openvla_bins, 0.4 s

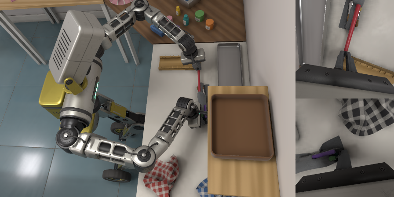R 260 116 1267, 50 43 76, -10 89 -44, 0. L 258 -159 1359, 40 44 80, -91 14 38, 9. Base. Camera 1222, -17 -45 -88

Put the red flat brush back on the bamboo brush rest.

128 127 128 128 128 128 0 129 114 133 128 128 128 16 128 128 128
